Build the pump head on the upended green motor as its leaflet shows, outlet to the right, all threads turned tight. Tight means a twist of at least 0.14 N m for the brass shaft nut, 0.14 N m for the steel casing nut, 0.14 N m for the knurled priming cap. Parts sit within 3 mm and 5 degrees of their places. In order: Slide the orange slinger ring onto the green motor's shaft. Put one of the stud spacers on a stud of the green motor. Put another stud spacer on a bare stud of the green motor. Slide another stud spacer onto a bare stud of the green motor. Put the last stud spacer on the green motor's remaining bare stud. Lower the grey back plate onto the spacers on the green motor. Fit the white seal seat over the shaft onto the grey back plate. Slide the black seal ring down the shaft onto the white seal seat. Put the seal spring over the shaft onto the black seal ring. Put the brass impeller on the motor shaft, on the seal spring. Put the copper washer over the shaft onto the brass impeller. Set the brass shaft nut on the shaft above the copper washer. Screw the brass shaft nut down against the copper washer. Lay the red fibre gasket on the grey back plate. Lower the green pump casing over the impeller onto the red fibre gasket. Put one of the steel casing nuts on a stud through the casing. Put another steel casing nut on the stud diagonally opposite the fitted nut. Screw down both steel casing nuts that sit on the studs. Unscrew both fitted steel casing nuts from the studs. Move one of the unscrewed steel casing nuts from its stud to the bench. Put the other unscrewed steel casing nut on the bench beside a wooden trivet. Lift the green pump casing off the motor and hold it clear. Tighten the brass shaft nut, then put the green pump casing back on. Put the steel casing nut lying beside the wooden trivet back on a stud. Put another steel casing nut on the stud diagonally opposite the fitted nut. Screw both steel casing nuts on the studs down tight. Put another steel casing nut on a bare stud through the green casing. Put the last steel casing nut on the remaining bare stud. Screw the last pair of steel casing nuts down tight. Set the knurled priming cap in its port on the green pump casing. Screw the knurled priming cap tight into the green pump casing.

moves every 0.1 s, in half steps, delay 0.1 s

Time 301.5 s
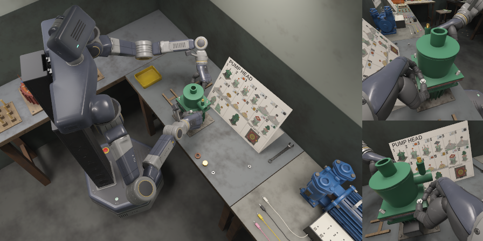C558 R502821463489567574599501514003t523533609i519556604m507545562r490543556l478542551e450777350 L507820498455582464438500579001t518466606i519442608m507456564r491459557l479459552e440793543

R496500509500528500500t501496500i500503500 L497504503500476500500
R497500507500530500500t501496500i500504500e457578543 L497504503502478501500
R497498503498530499500t497496499i498507502m500499505r500500503l501498502 L497504503502482501500i505525480r500499499
R497498501498530499500t496499499i498508504m500498507r500499504l500499503 L498506504500484500500
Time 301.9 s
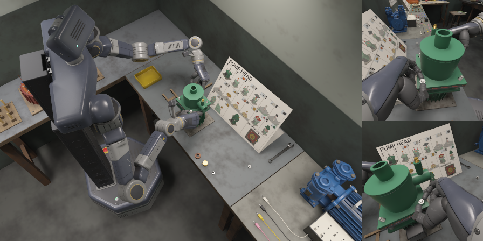C558 R501821464506567574600501491010t524528608i519560604m507545563r490542556l478542551e437800360 L507820498462582457426500567002t517465606i519442609m507455563r490458556l478458551e433799544

R497500501500530500500t496501498i498508504m500498507r500498507l500498506 L498506504499484502500
R499500502500530500500t497501499i498507504m499500506l500499504 L498506504501484503500
R500502500498530499500t498501499m499500505r500501503 L498506504502484501500e480514507
R500504500500530500500r500500502l501500502 L498506504500484500500
